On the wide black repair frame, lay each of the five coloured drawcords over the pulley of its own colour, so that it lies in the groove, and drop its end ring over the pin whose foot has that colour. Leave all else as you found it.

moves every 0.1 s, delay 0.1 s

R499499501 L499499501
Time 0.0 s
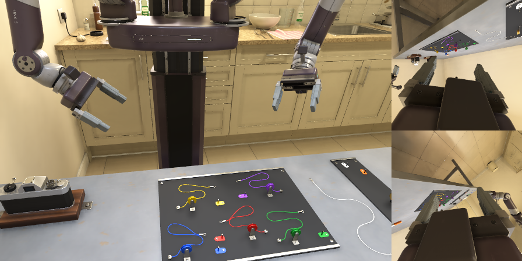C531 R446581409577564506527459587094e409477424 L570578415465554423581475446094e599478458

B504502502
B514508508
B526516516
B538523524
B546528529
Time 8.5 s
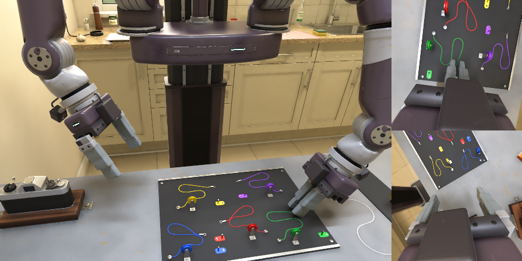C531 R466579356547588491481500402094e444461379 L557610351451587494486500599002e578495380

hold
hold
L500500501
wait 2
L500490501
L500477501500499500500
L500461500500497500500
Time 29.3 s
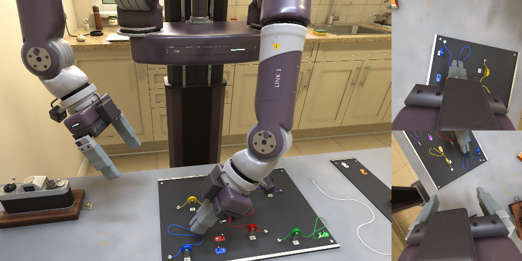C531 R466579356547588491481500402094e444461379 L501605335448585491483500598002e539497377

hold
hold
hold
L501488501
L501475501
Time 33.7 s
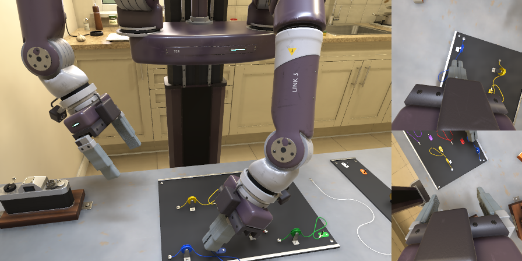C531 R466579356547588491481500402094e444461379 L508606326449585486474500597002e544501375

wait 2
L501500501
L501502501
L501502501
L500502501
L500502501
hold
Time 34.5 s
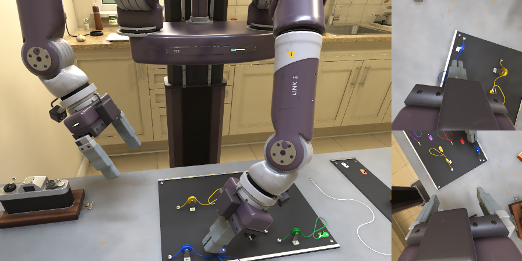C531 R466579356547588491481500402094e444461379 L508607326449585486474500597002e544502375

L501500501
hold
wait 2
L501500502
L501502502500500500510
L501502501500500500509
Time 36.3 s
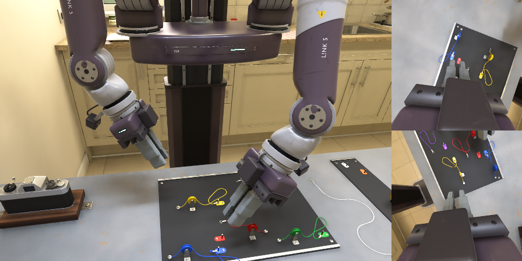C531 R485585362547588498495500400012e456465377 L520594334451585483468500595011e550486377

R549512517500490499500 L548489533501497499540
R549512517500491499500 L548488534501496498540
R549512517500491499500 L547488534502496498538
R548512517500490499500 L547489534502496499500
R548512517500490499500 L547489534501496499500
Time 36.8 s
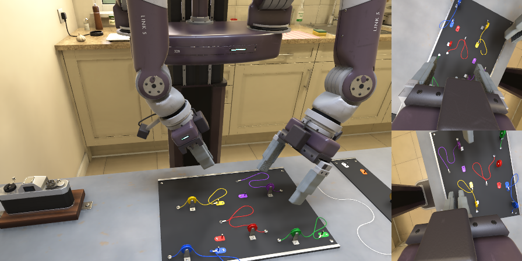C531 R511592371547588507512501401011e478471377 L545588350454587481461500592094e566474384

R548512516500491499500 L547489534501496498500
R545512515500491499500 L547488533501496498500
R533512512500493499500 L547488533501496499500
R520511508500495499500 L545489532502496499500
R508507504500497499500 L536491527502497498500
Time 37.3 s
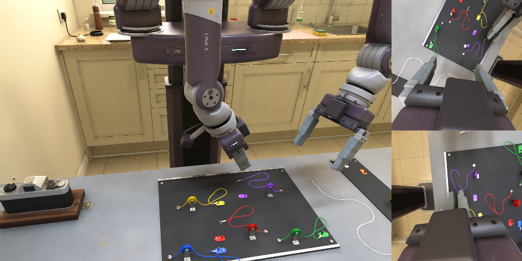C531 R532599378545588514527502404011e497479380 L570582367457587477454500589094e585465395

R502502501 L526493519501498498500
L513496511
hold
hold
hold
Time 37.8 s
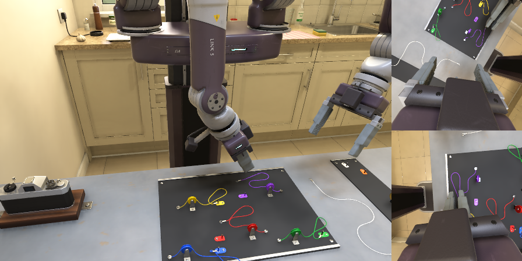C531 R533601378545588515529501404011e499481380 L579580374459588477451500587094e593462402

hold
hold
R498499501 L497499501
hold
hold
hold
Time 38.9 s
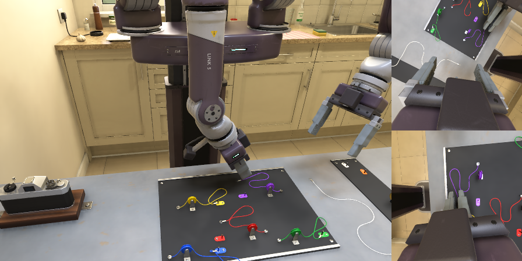C531 R532608378546588515529502404011e499487379 L579580374459588477451500587094e593462402

R499507501
hold
hold
hold
R499500501500500500489
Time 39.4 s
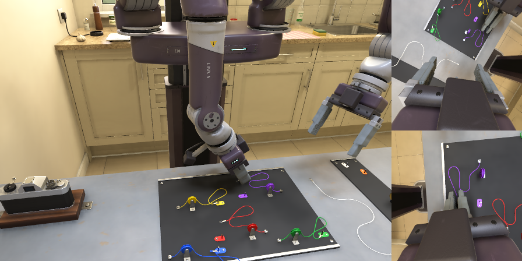C531 R532610378546588514529501404011e500491379 L579580374459588477451500587094e593462402

hold
hold
hold
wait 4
R499489501
R499475501
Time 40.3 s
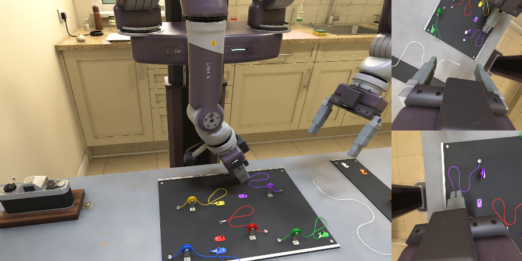C531 R532610378546588514529501404002e500491379 L579580374459588478452500587094e593462402

R500459501500501499500
R501448501500502499500
R502442500501503500500
R502442500501503500500
R503442500501503500500
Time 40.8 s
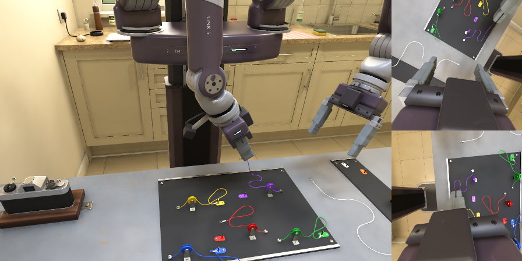C531 R533589378546588512526500403002e497470384 L579580374459588478452499587094e593462402

R503441500501503500500
R503441499501504500500
R501444496501504500500
R494458481501503499500
R484477467501502499500
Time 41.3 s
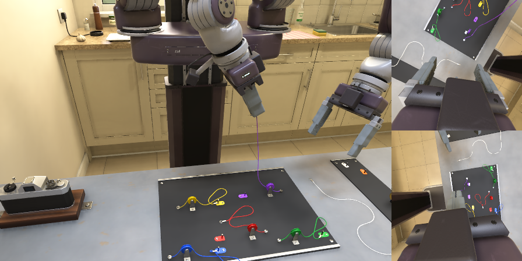C531 R535559376547588509519500402002e490445396 L579580374459588478452499587094e593462402

R469499466500502500500
R458516474499502501500
R454527485499502501500
R455534493
R467541500
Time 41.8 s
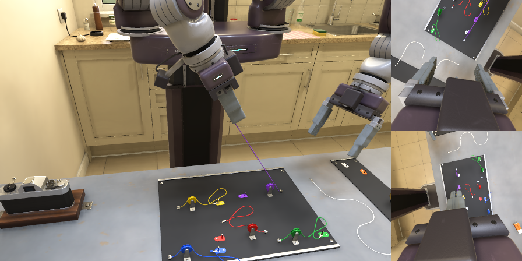C531 R519560362548587508516501401002e480447388 L579580373459588478452500587094e593462402

R481546505
R498545512
R512542520
R521534527499501501500
R525527529
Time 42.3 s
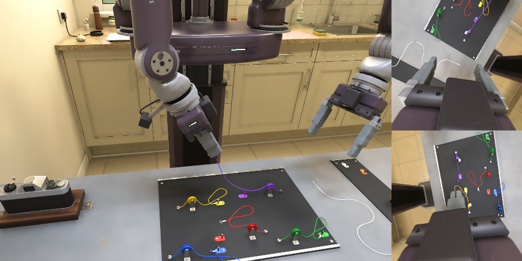C531 R513582366548588508515501401002e480464377 L579580373459588478451500587094e593462402

R528525527e528524512 Le500501498
R529525520e528526511 Le501500498
R528524501500500499500
R526523483500500498500
R521519475
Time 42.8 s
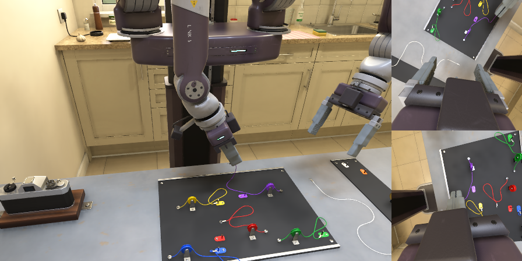C531 R527597376547588508515501401002e494477381 L579580374459588478451500587094e593462401

R515515476500500499500
R509511483
R505509490
R502506495
R501504498
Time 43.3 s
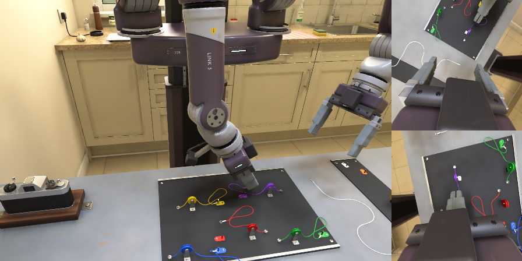C531 R535605365548587508515501401002e498487376 L579580374459588478451500587094e593462401

R500502499
hold
hold
hold
hold
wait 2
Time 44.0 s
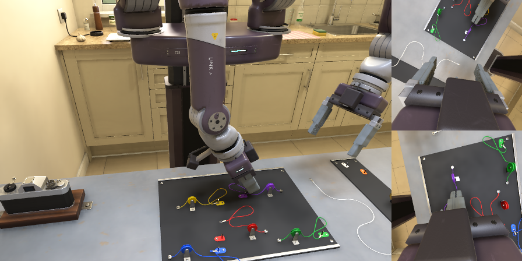C531 R535607365548587508515501401002e498488375 L579580374459588478452500587094e593462401

hold
R499500501
R499502502
R499502502
R499502501
R499502500
hold
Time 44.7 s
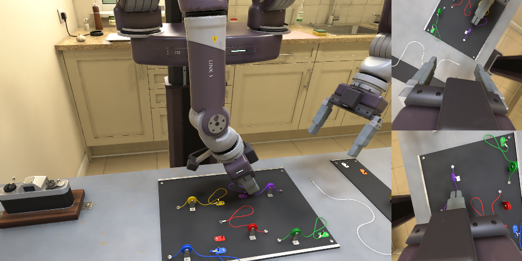C531 R535608365548587508515501401002e498489375 L579580374459588478452500587094e593462401

hold
hold
R499501501
R499503501500500499510
R499503501500500499509
hold
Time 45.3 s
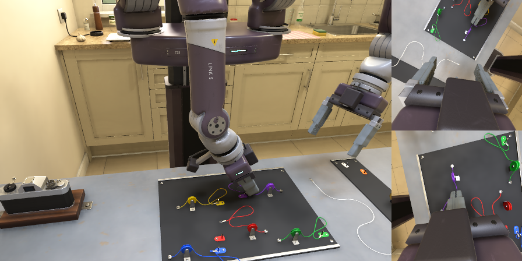C531 R535609365548587508515501401012e498491375 L579580374459588478452500587094e593462401

hold
hold
hold
R499490501
R498481500500499499500
R492474493500498498500
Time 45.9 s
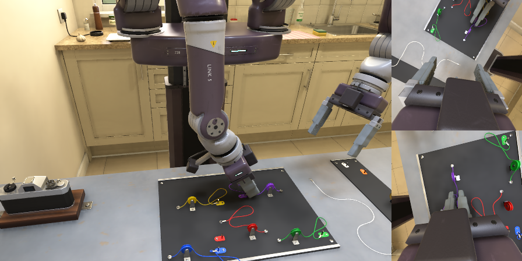C531 R535608365549587508515501401011e498490375 L579580374459588478452500587094e593462401

R485473485500497497500
R476481475501497497500
R470493468501496497500
R468502466501496497500
R471507469501496496500
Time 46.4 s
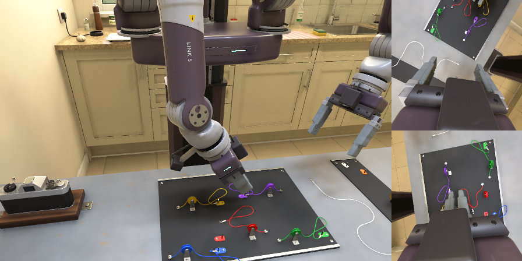C531 R527598355553584511520501402011e488483370 L579580374459588477452500587094e593462401

R482513481500497497500
R492516493500498498500
R498511500
R500504501
hold
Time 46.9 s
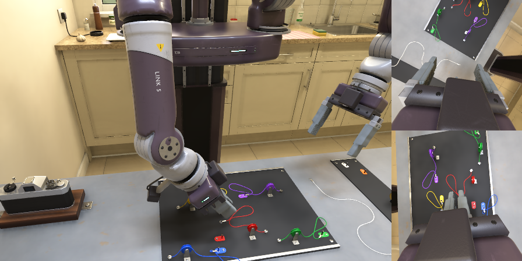C531 R519604346556581515525501403011e479493364 L579580374459588477451500587094e593462401

hold
hold
R501503500498501505500
R502507500497502508500
R502511500498502507500
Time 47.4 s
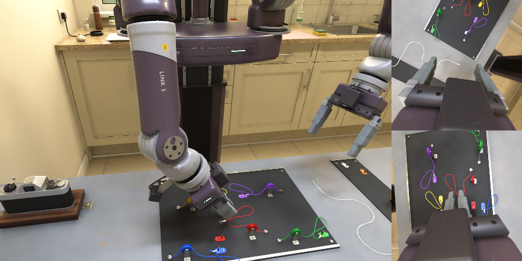C531 R519606346552584513524500403011e481493365 L579580374459588478452500587094e593462401

R501513501
R500511501
R499506500
hold
hold
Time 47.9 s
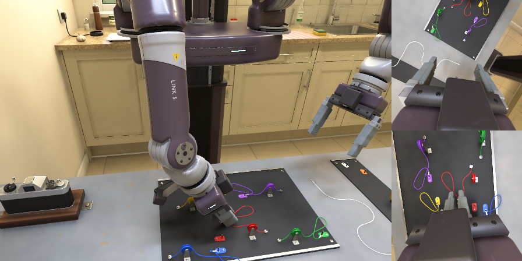C531 R520610346549586512522500403011e483496365 L579580374459588478452500587094e593462401

R500500501500500500489
hold
hold
hold
hold
R499500501
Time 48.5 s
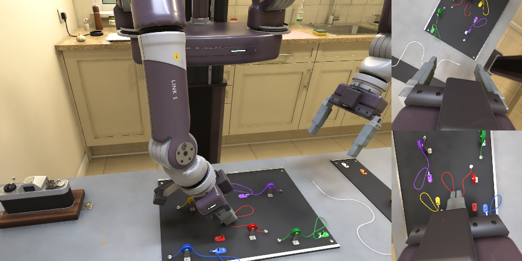C531 R520610346549587512522501403002e483496365 L579580374459588478452500587094e593462401

hold
hold
R499490501
R499477502
R499462502500502500500
R500452502500504500500
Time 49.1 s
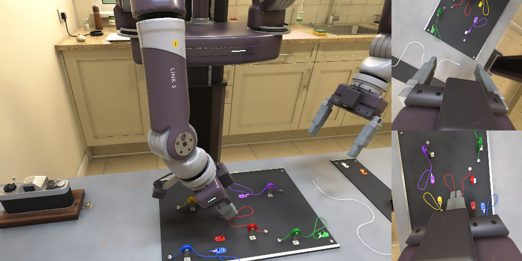C531 R520604346549587511522500402002e483492365 L579580373459588478452499587094e593462401

R500446502500506500500
R499444503501507499500
R499444503501508499500
R499445502501509500500
R500444502501509500500
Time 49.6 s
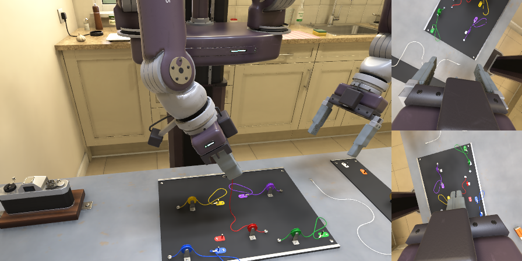C531 R520576346550586504509499400002e481467373 L579580374459588478452499587094e593462401

R499445501501509500500
R494452491501508499500
R488464479501508499500
R478485470501507499500
R468505469500505500500
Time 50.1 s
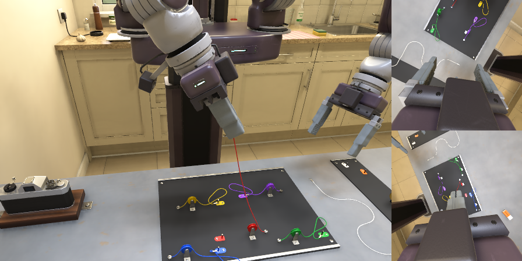C531 R517553340551586497493500400002e477449384 L579580374459588477452500587094e593462401

R460519477500504500500
R456527488499503500500
R459533495499502500500
R466538499
R484542505
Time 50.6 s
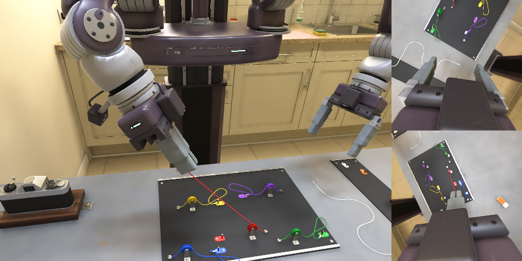C531 R497566331551586495488501401002e466458375 L579580374459588477451500587094e593462401

R501544512
R513539519499501502500
R520533525
R524527528
R526523528
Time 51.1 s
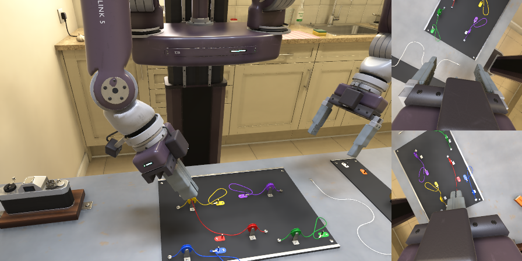C531 R500587340550587494487501401002e467471369 L579580374459588478452500587094e593462401

R527523520
R528524508
R526523490500500499500
R522519476500500498500
R516515473
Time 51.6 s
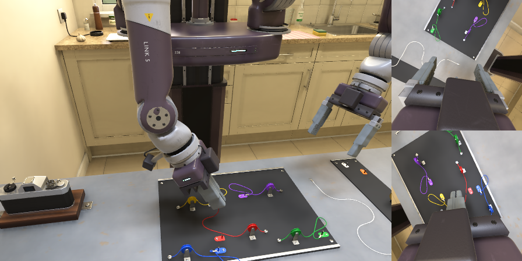C531 R514599343550587494487501401002e479482369 L579580374459588477451500587094e593462401

R511512478
R507509486
R504507491
R502505495
R500503499
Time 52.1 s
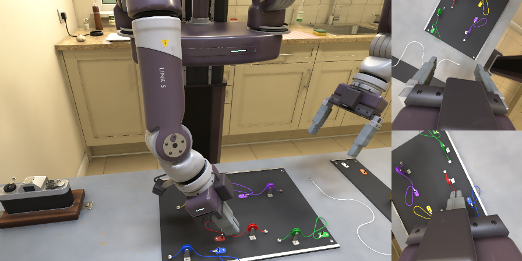C531 R519606334551586494487501401002e482492365 L579580374459588477451500587094e593462401

R499501500
hold
hold
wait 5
R500501501
R500502501
